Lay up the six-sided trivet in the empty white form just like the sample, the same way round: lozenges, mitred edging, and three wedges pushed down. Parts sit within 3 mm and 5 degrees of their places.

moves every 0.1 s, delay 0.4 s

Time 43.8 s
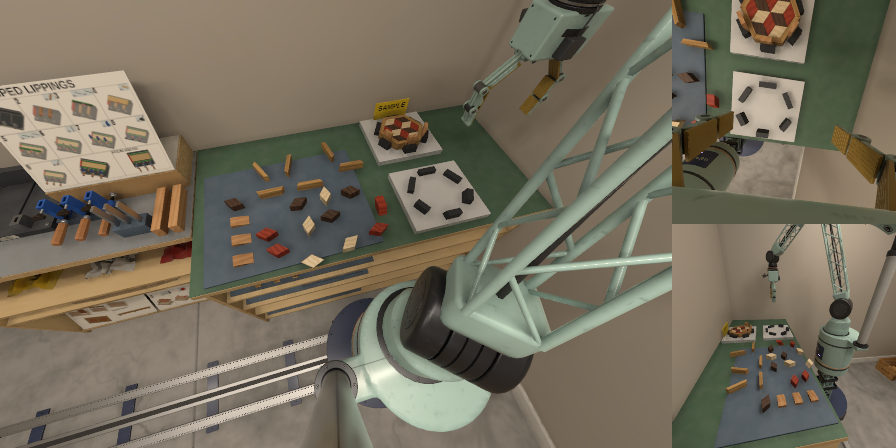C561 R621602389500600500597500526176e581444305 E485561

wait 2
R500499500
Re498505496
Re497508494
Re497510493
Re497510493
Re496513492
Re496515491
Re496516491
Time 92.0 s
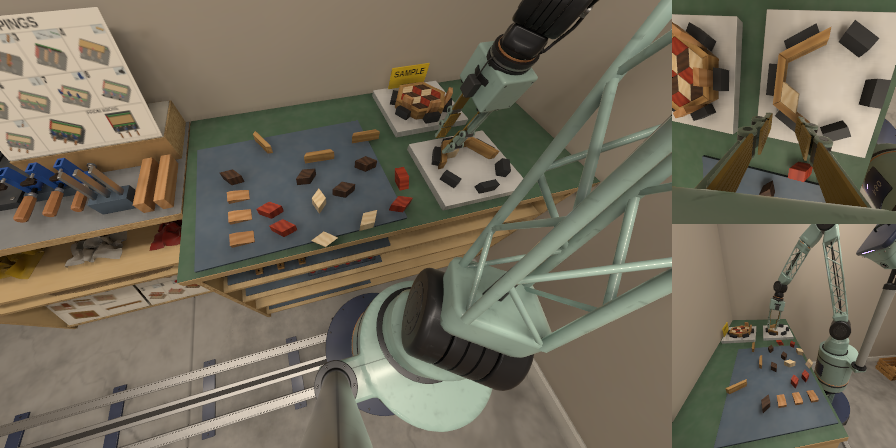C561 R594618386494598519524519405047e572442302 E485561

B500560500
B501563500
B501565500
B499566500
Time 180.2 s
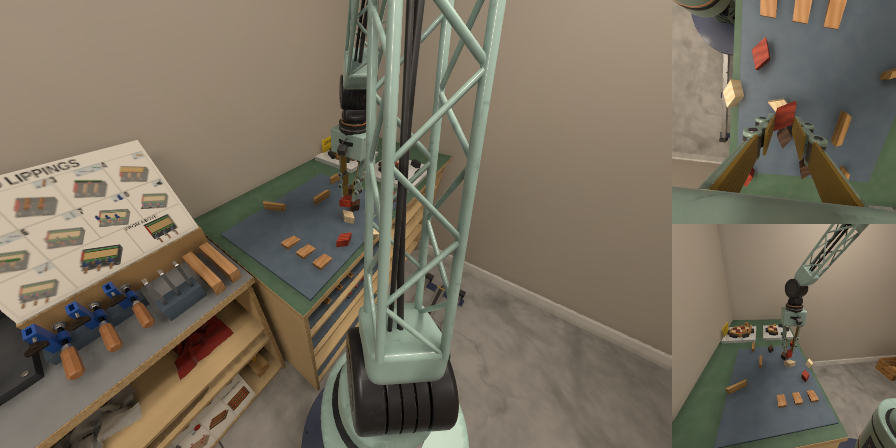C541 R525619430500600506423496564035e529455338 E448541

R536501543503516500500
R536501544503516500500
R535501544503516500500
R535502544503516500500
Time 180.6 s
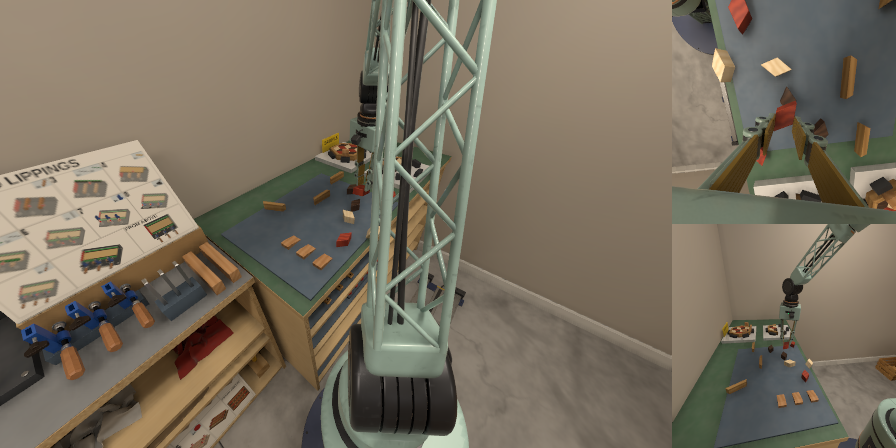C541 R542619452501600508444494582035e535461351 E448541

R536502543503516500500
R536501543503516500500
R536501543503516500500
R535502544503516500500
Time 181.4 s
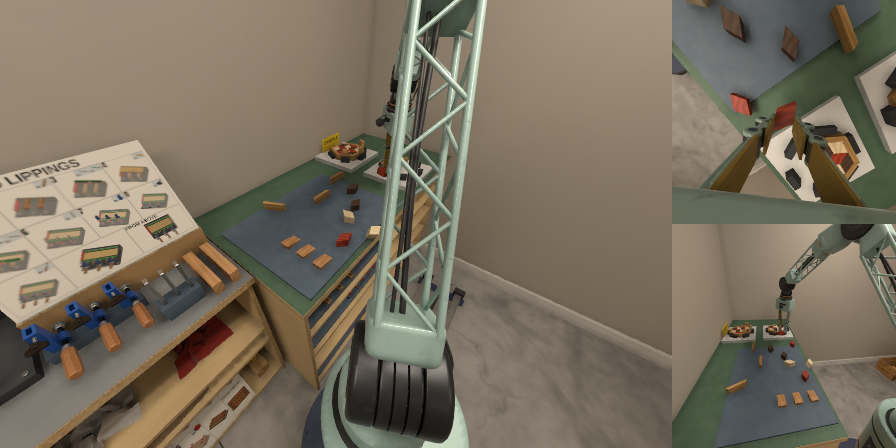C541 R570619487501600509486491599035e551479377 E448541

R520507525503509500500
R512506515503506499500
R506504507
R502502502
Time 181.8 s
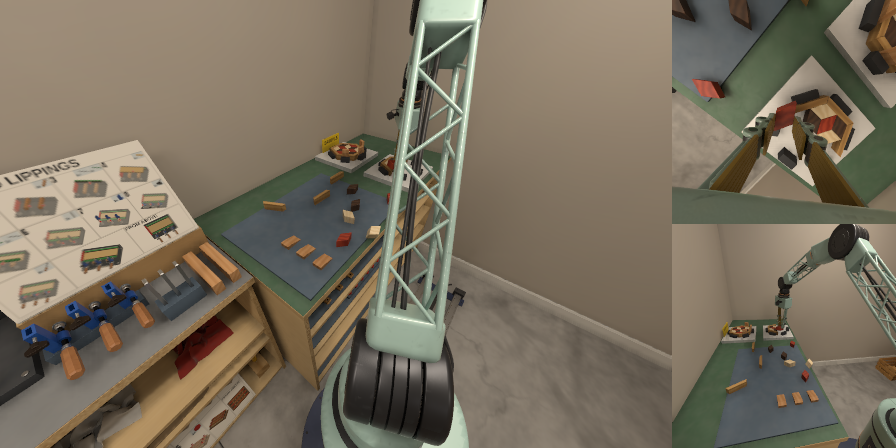C541 R584620504501600509509491599035e559493389 E448541

hold
hold
hold
hold
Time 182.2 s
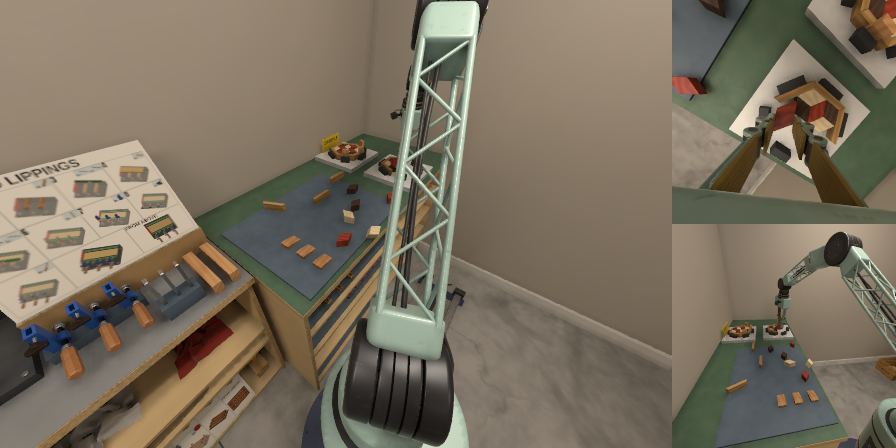C541 R588622509502599512514488598035e560495392 E448541

hold
R501503500
R503507500
R502513501
R501517501500500501500
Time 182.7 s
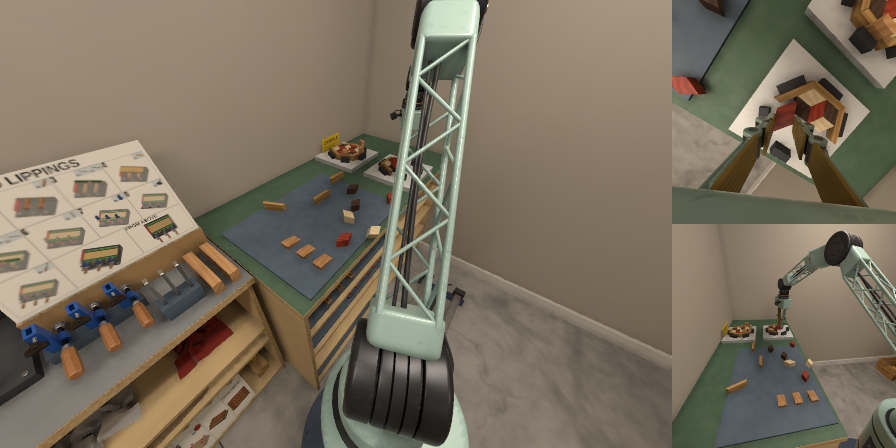C541 R588622509502599512514488598035e560495391 E448541

R499517500
R499514500
R497509502
R495507503
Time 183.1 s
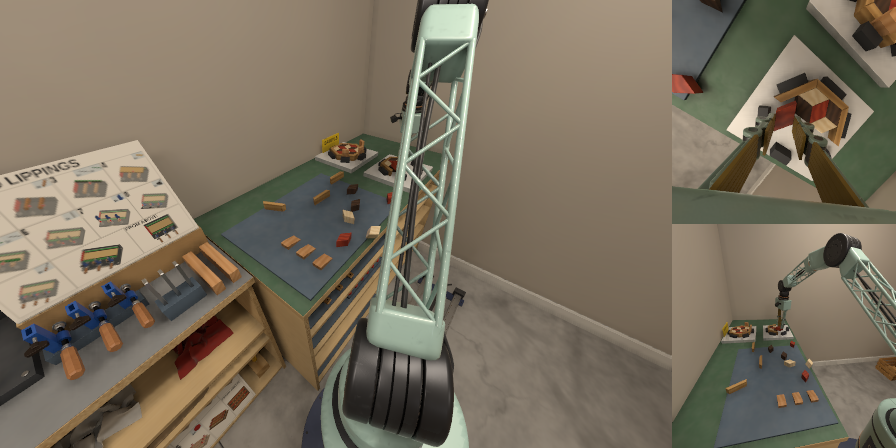C541 R588628509501599511514489598035e561497393 E448541

R495504503
R497502502
R498501501
hold
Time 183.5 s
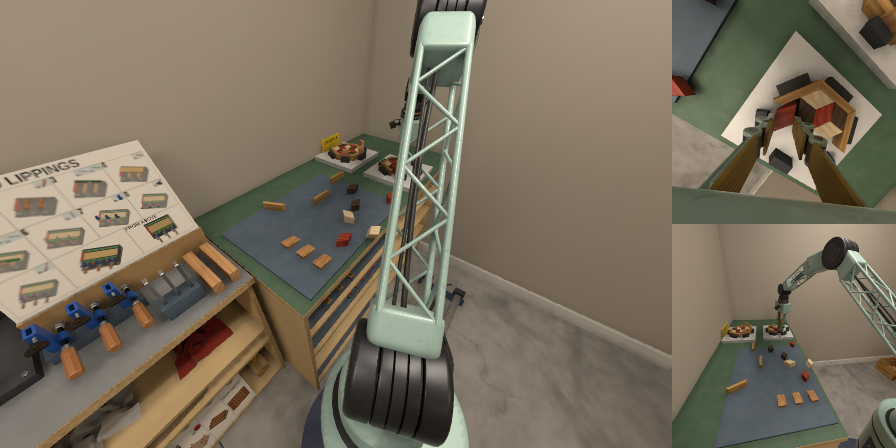C541 R587632510501599512514488598035e561499395 E448541

hold
R500500500500500500512
hold
hold
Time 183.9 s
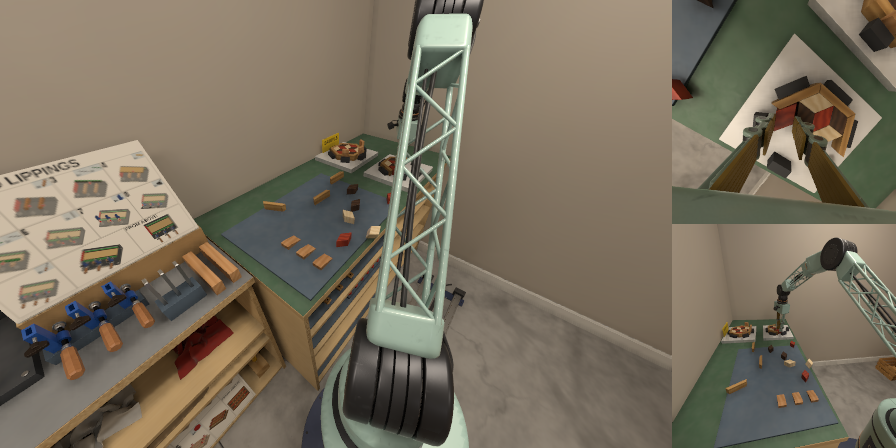C541 R586632510501599512514488598035e560500395 E448541

hold
hold
R503500500
R504500501
R501500505
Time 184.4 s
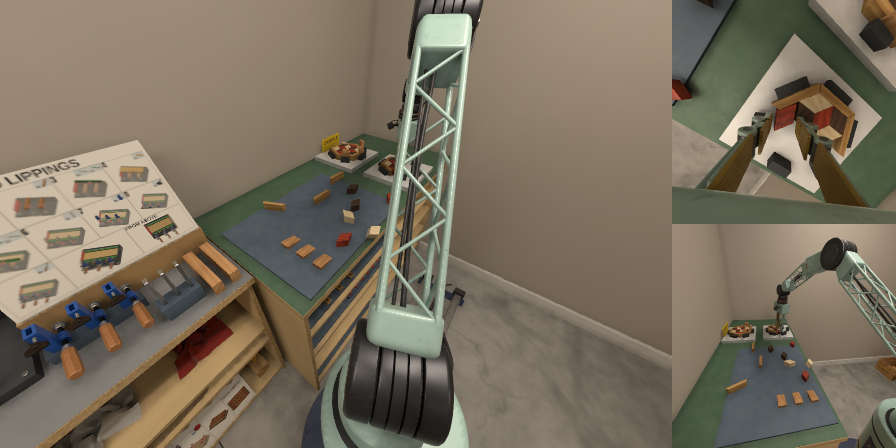C541 R586632510501599512514488598047e560500395 E448541

R497500507
R497500505
hold
hold
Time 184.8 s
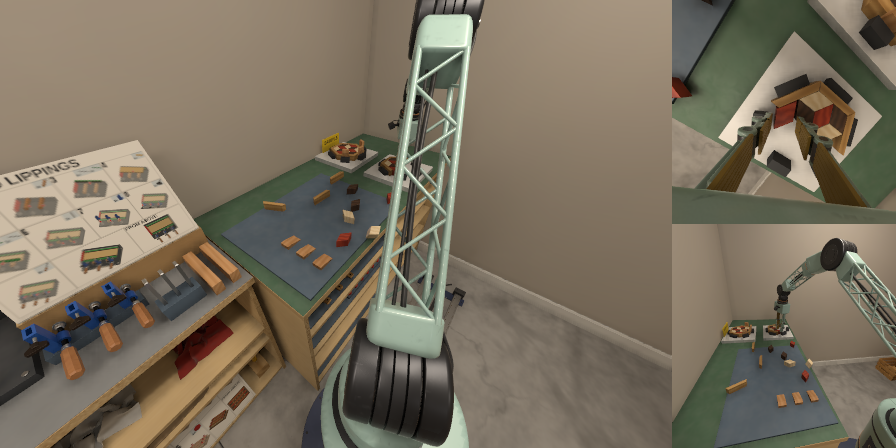C541 R587632511501599512514488598047e561501396 E448541

R500499498
R500497496
R500492497
R499487498
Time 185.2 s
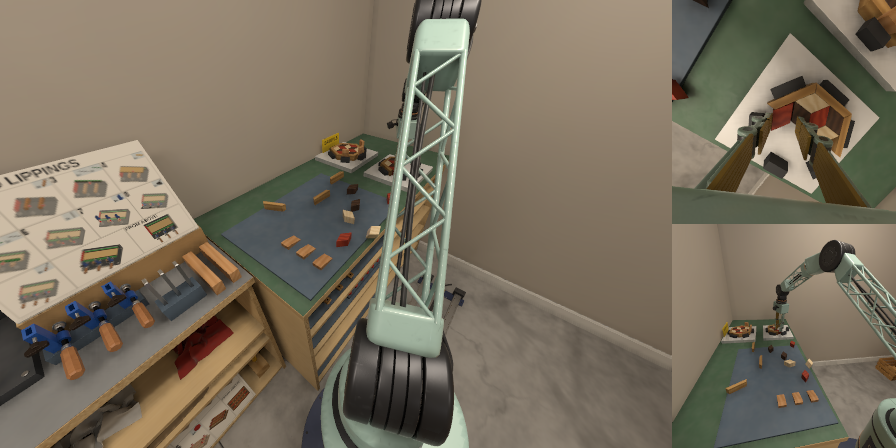C541 R586632512501599512514488598047e560501397 E448541

R494484493499501500500
R488483484
R479488472499502500500
R471493462498503501500
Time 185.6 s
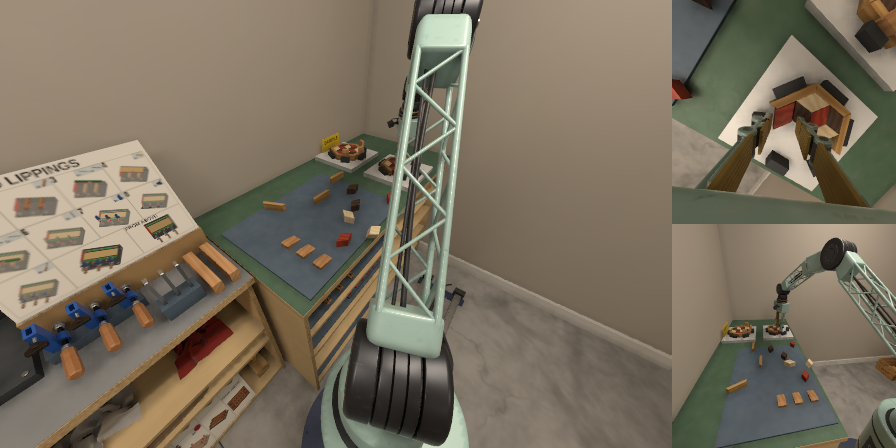C541 R586629511501599512514488598047e560499395 E448541

R467497459498503501500
R468498457497503501500
R468499457496503501500
R468500458496502501500
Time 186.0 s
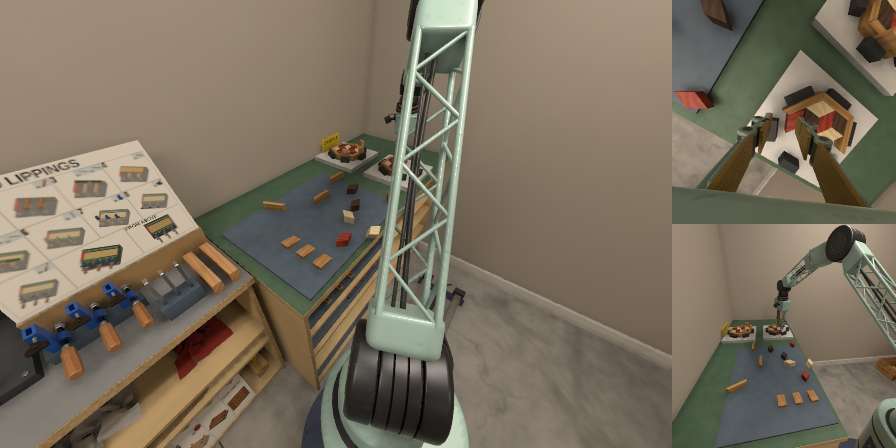C541 R577624500501599511517489598047e555488386 E448541

R468500458496502501500
R467499457496503501500
R468500458496503502500
R468500458496503502500
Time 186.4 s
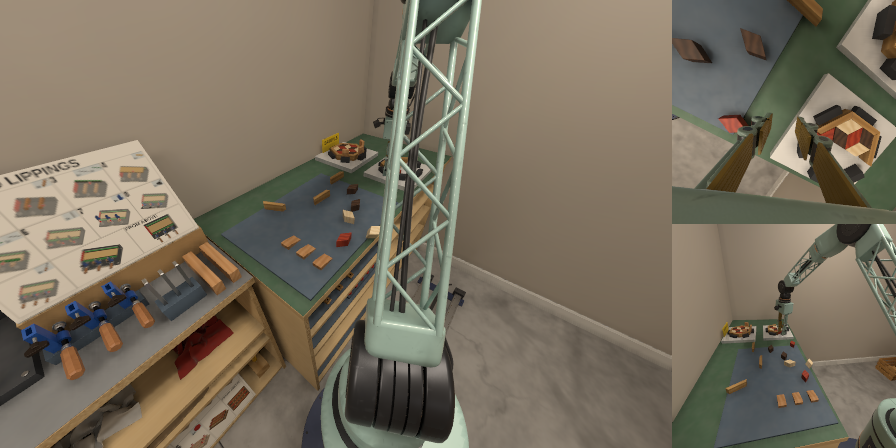C541 R563623481502599510521490597047e547476374 E448541

R468500458496503502500
R467499457496503501500
R468500457496503501500
R468501458496502502500
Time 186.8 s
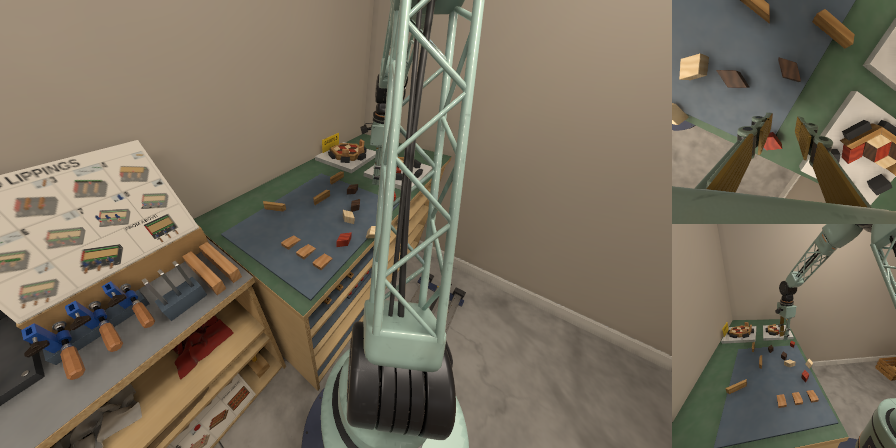C541 R549623462501600508526492596047e539468362 E448541

R468501458496502502500
R468502459496503501500
R470504461496503501500
R474506466496502502500
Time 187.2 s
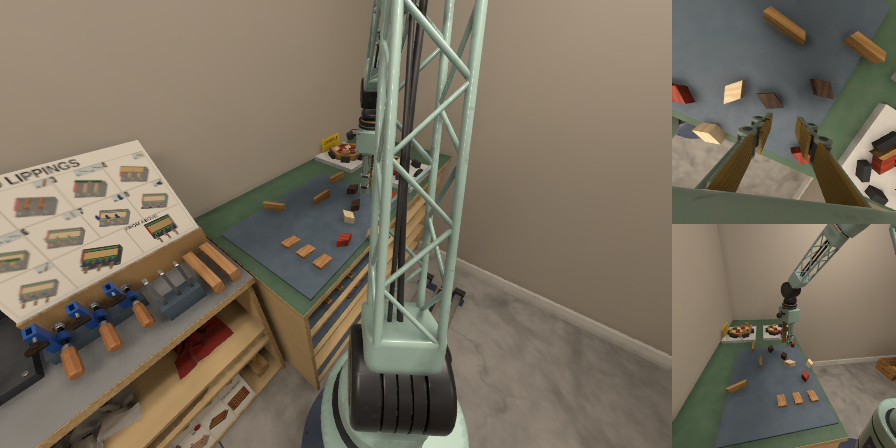C541 R535624443501600505530495595047e533460350 E448541

R483507477497502502500
R490507488
R496504496
R499501499
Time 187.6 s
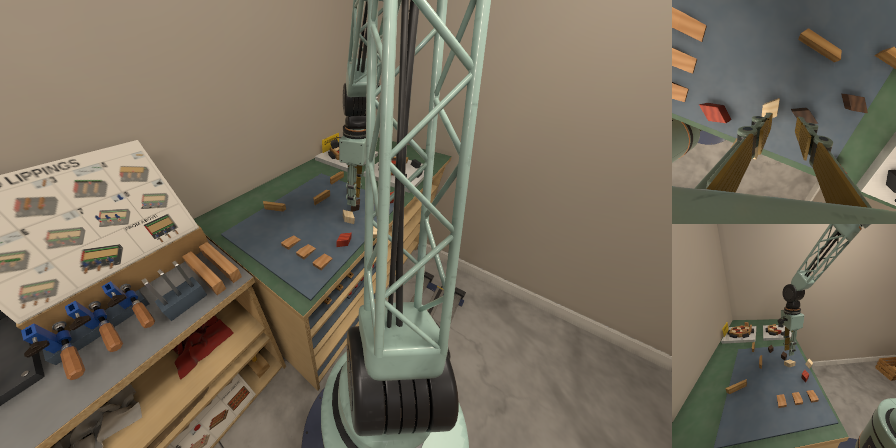C541 R522625426501600503534497594047e527456341 E448541

hold
hold
hold
R501505501499500500500
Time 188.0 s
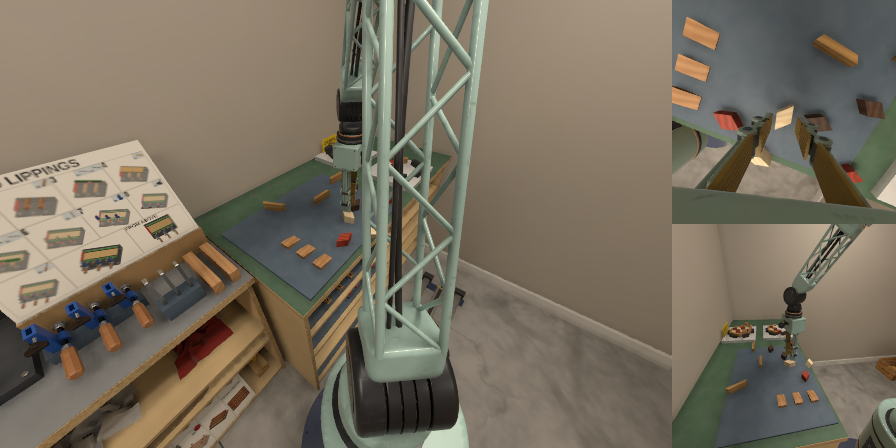C541 R520627422501600501535499594047e526456341 E448541

R501511501
R501516501499500501500
R500516500
R500515500
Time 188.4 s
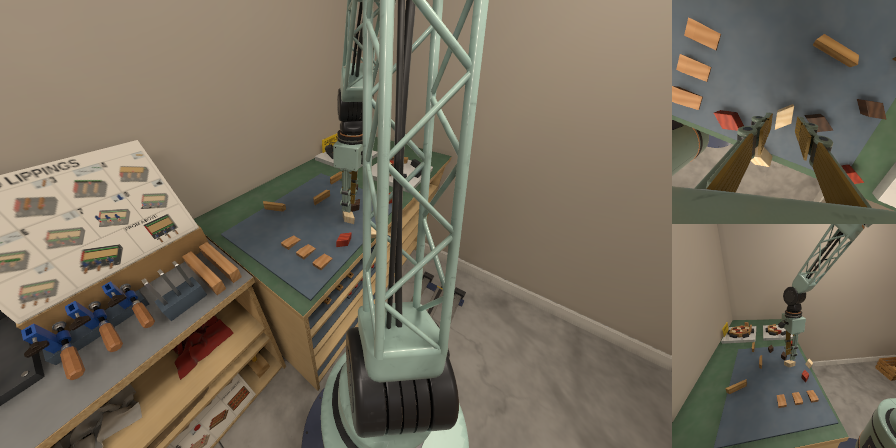C541 R520628422500600500535500594047e526457342 E448541

R500513499
R501508500
R500505500
hold
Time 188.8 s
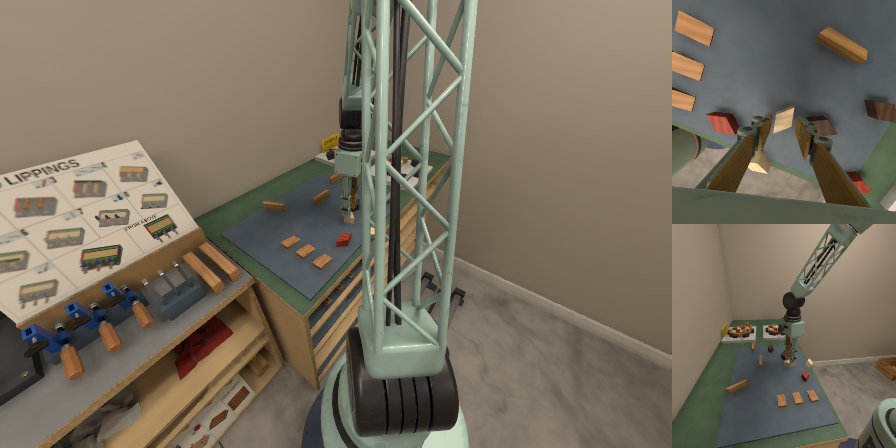C541 R520635422499600499535501594047e526459348 E448541

hold
hold
R500500500500500500483
hold
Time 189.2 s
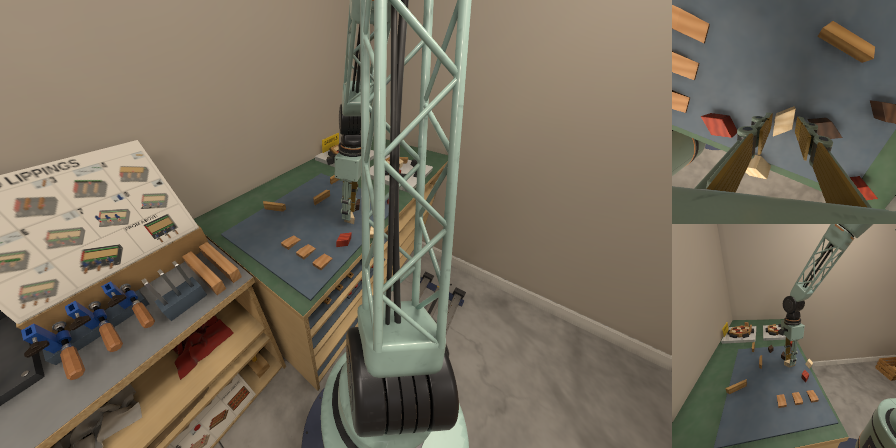C541 R520637422499600499535501594047e526460350 E448541

hold
hold
hold
hold
R500500500500500500494
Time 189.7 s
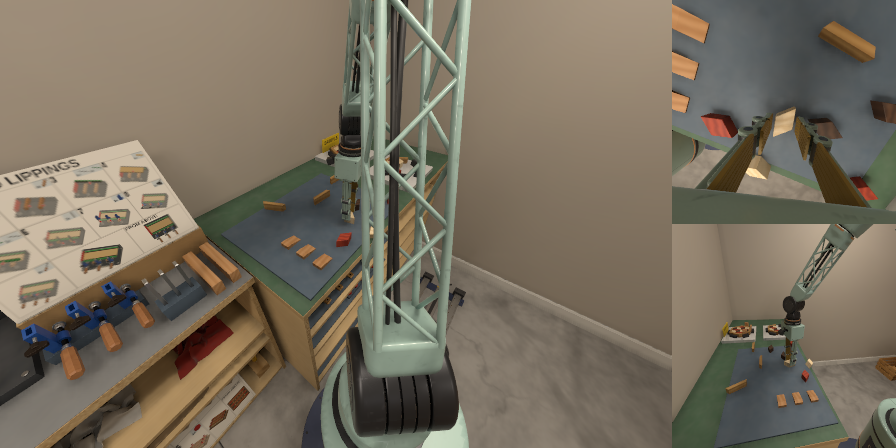C541 R520637422499600499535501594036e526460350 E448541

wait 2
R500494500
R500487500
R500478500
R501474501500501500500
R506472507499503500500
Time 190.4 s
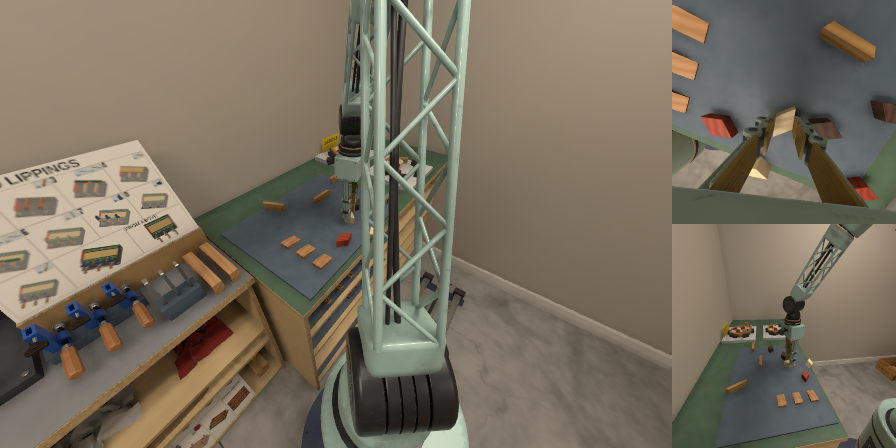C541 R520637422499600499535501594035e526460349 E448541

R513474517499505501500
R522482528498508502500
R529489536498510502500
R532496540499510502500
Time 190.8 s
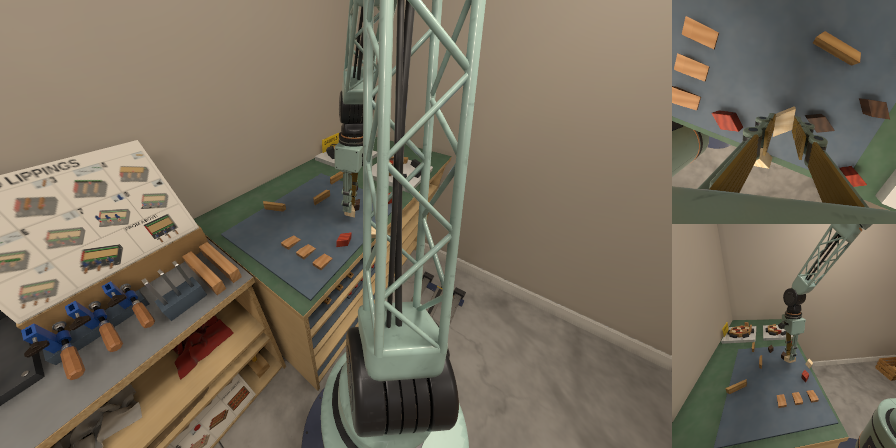C541 R522624425499600500538500593035e527456342 E448541

R533498541500510501500
R533500542500510500500
R533501541500510500500
R533502541500510501500
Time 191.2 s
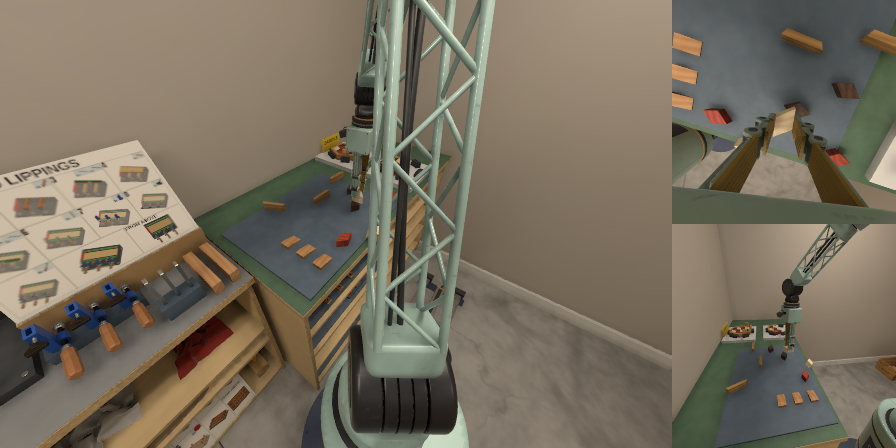C541 R533619438495600497549505587035e534460349 E448541

R533501541500510501500
R533501541500510501500
R533501541501510501500
R533502541500511501500
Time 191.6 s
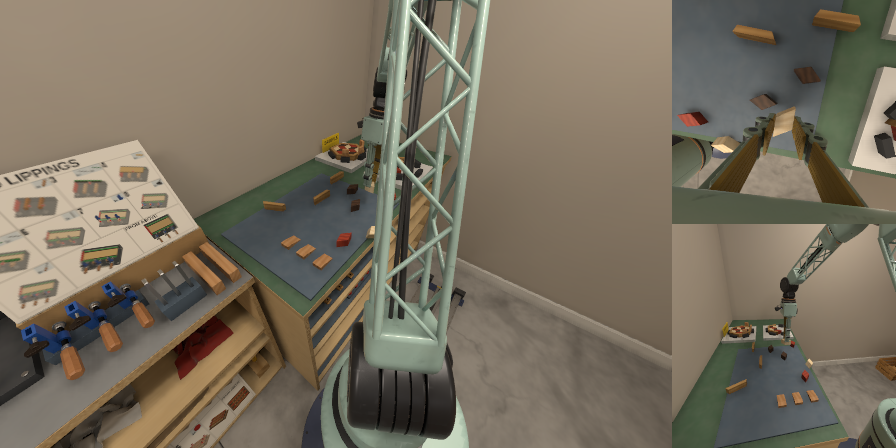C541 R547619456492600495561508579035e542468363 E448541

R533502541500511501500
R533502541500510501500
R533502541500510501500
R533503541500510501500
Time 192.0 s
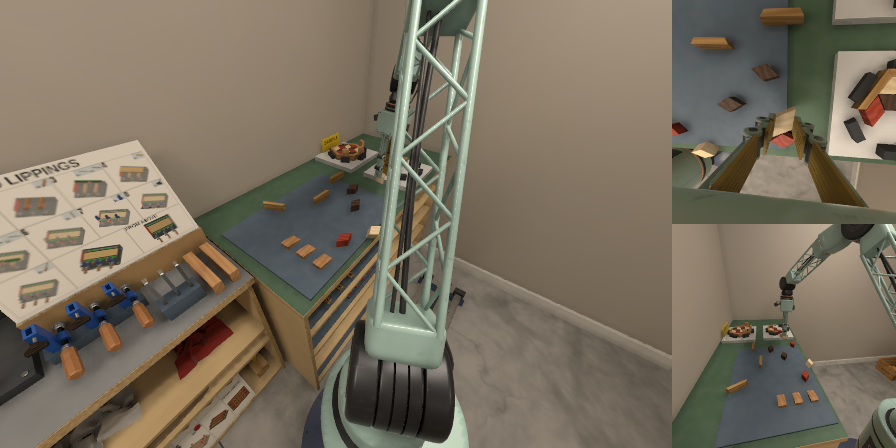C541 R561619474489599494572512568035e551479377 E448541

R532503541500510501500
R533502541499510501500
R532504541499510501500
R530506538500509501500
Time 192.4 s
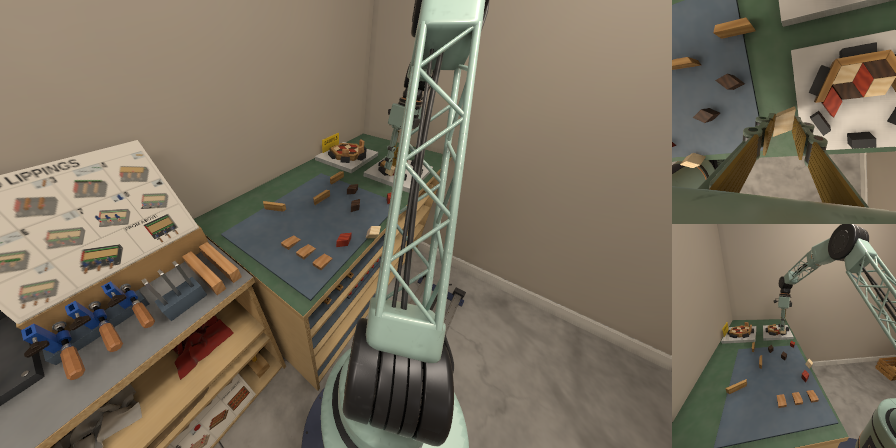C541 R575619492486599493581515556035e560494390 E448541

R526507533500508501500
R518507523500506500500
R510507513500504500500
R504504506
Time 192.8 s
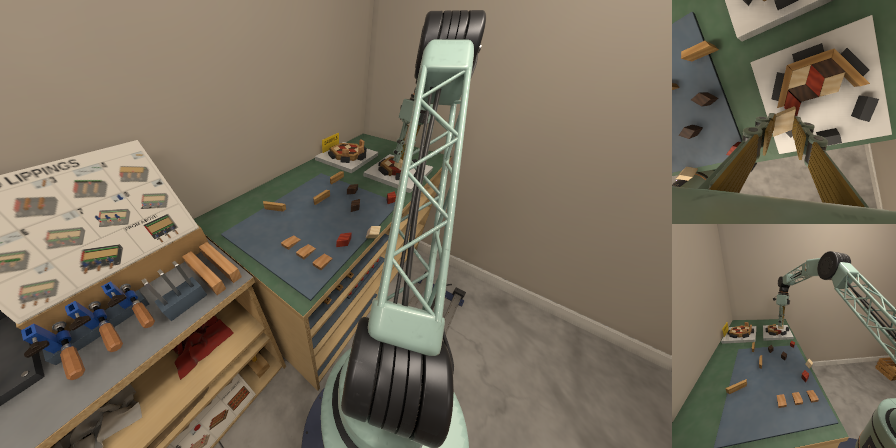C541 R591620511483598492589519542035e570515405 E448541

hold
hold
hold
hold
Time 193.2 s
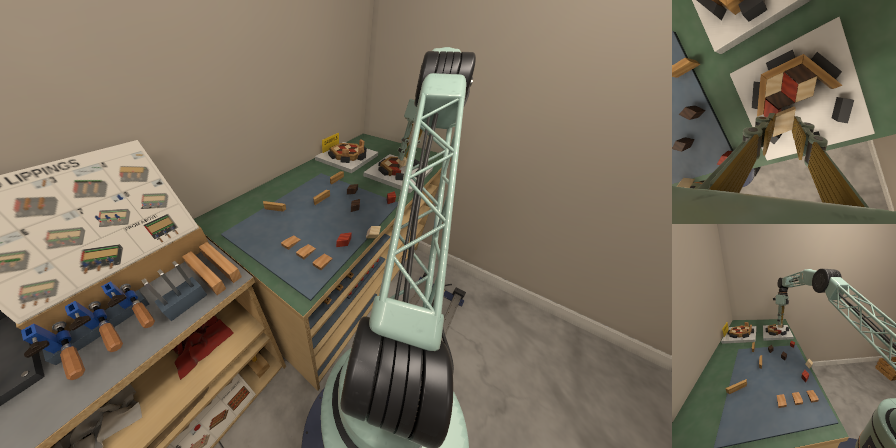C541 R594622516482598492591520537035e574527411 E448541

R502503500
R503507501501500500500
R502514501
R500517500
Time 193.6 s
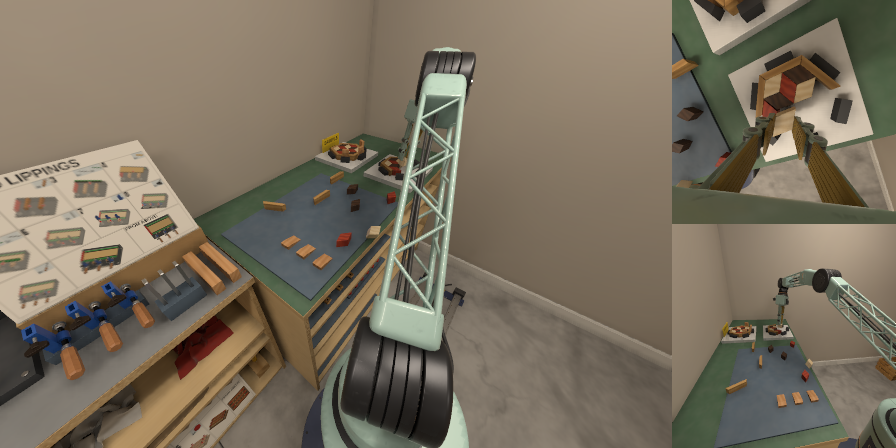C541 R595622516482598493591519537035e574527411 E448541

R499517500
R499514500
R498510501
R497507501
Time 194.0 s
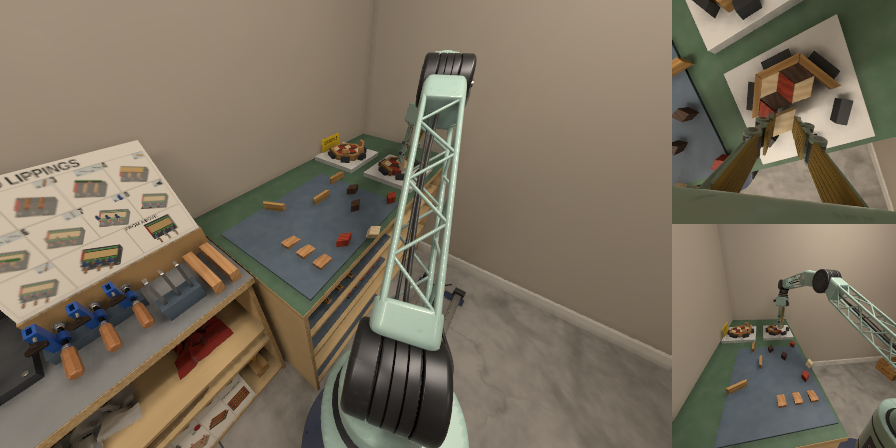C541 R595627516482598493591519537035e575528411 E448541

R497503501
R498502501
hold
hold
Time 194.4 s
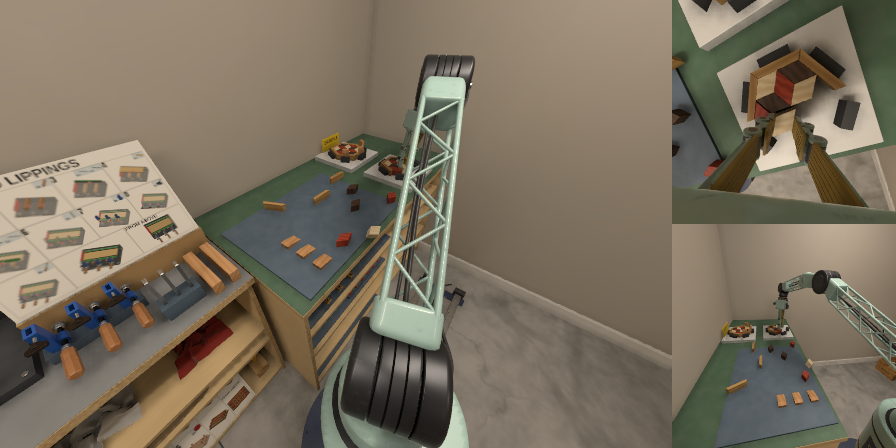C541 R594632517482598493591519537035e575528412 E448541

hold
R500500500500500500512
hold
hold
hold
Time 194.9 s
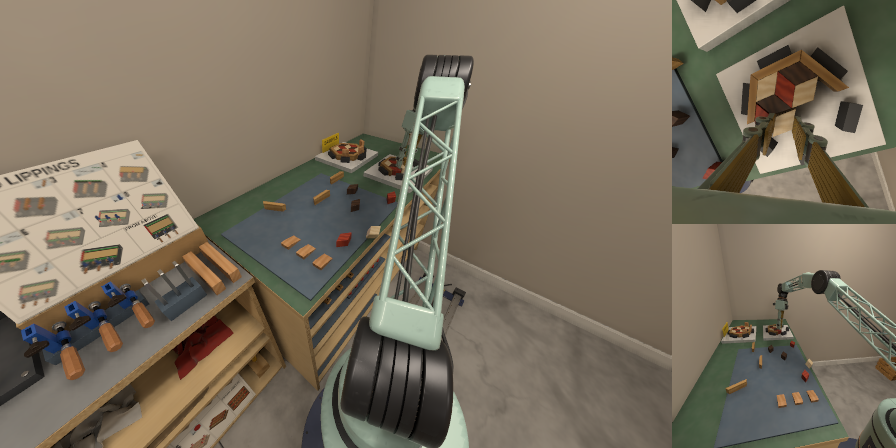C541 R594632517482598493591519537035e574528412 E448541

hold
R498500499
R496500497
R493500498
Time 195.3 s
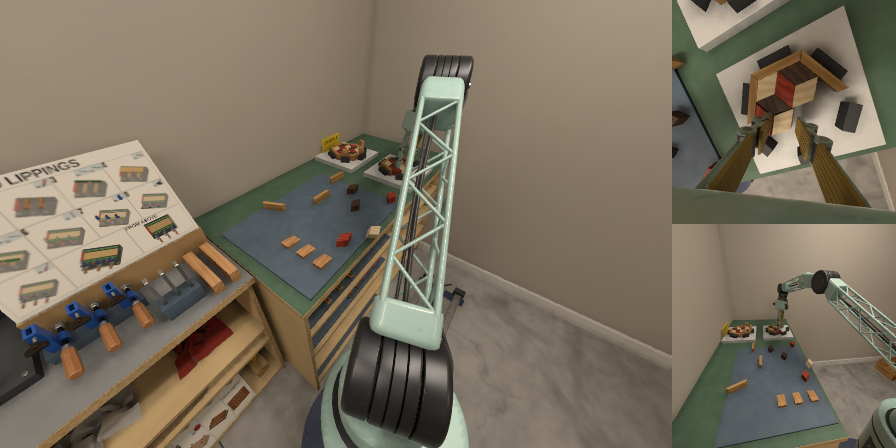C541 R594632517482598493591519537047e574528412 E448541

R493499499
R495500500
hold
hold
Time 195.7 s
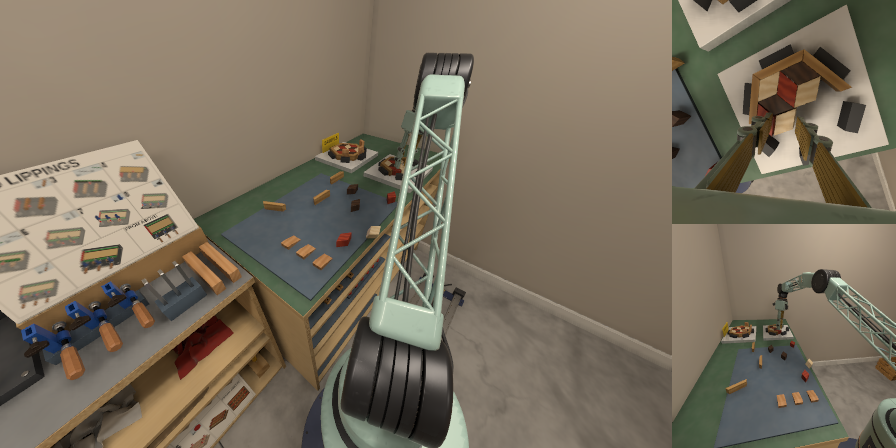C541 R592633516482598493591519537047e573527411 E448541

hold
hold
R502498501
R504496501
R503492500
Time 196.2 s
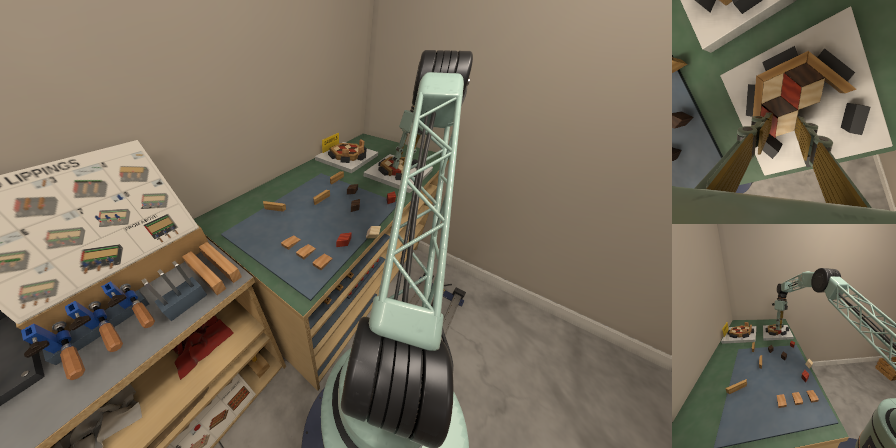C541 R591633516482598493591519537047e573526411 E448541

R500488498500501500500
R496483490499502499500
R493482480499504498500
R488488469499506497500
R485493460499508496500
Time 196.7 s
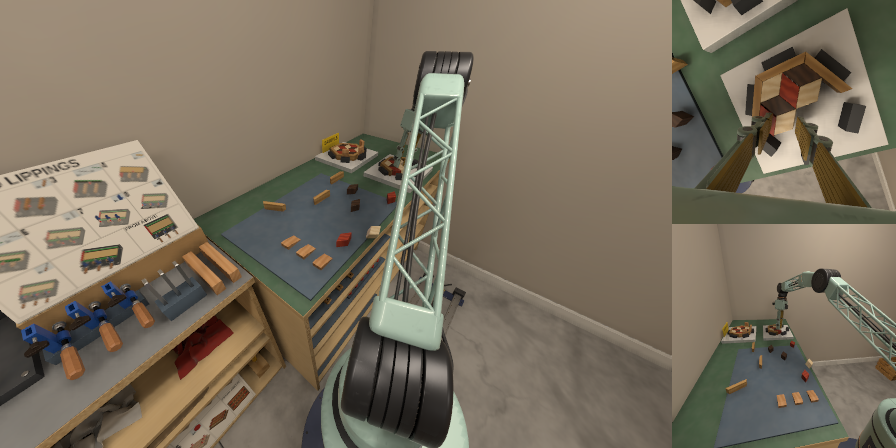C541 R592630516482598493591519537047e573525410 E448541

R482497454498509495500
R481497450498509495500
R481498449497509495500
R482498449497509495500
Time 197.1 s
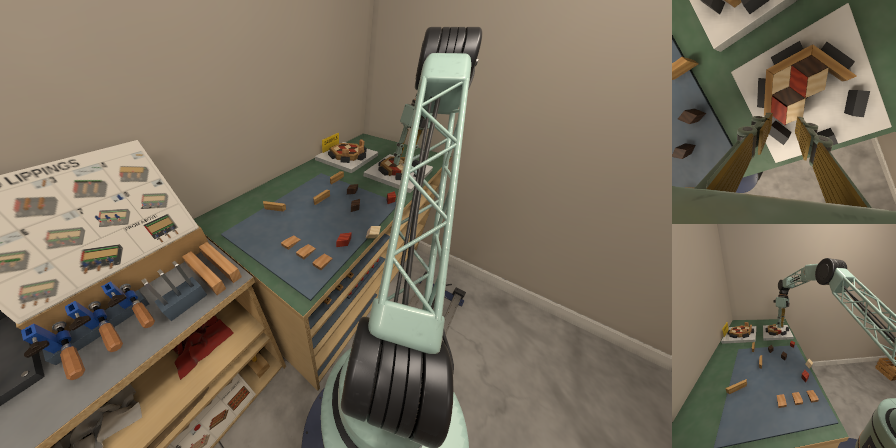C541 R587624503486599494595515528047e568507399 E448541

R481499450497509495500
R481499449497509495500
R482501452497509496500
R484503457497508496500
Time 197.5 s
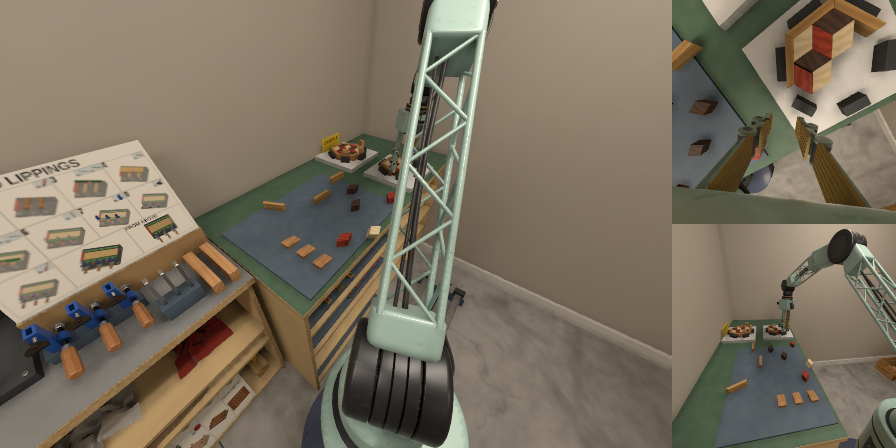C541 R579624481492600495599508514047e560487383 E448541

R488506469497506497500
R492507482497504498500
R497506492
R499503498498501500500
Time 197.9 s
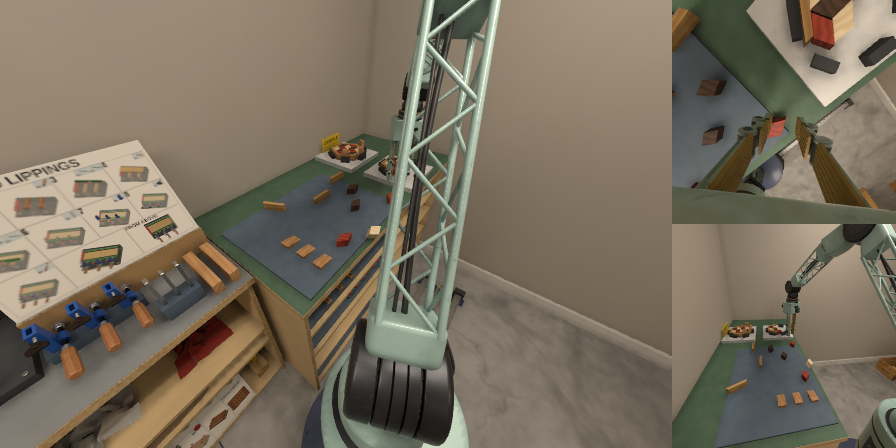C541 R572624462498600495600502501047e552473369 E448541

hold
hold
hold
R501504501500500501500
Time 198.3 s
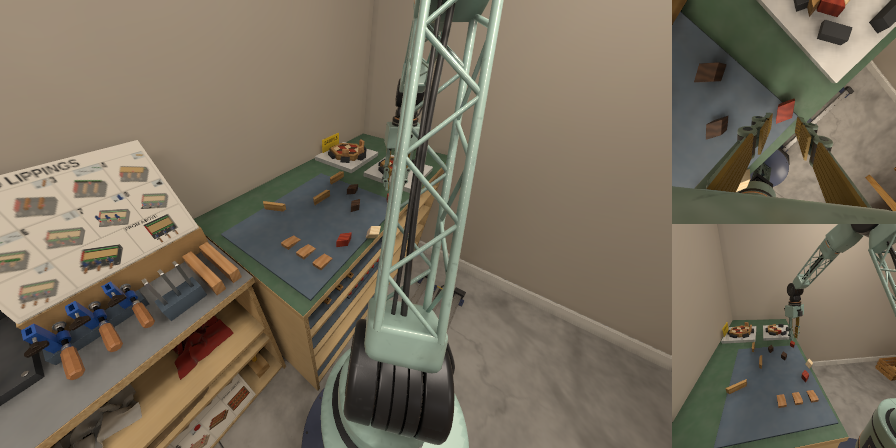C541 R569627454500600494600499496047e550472367 E448541

R501509501
R501515500
R500517500
R501516500
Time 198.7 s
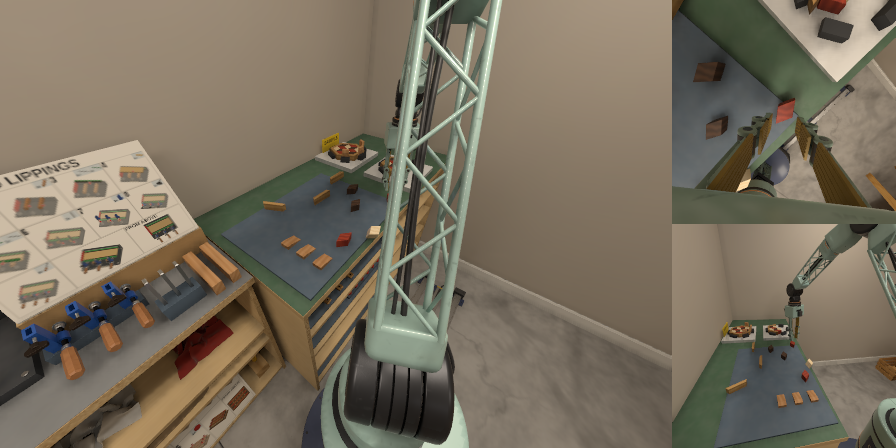C541 R569627455500600493600500495047e551473368 E448541

R500513500
R500508500
R500504500
hold
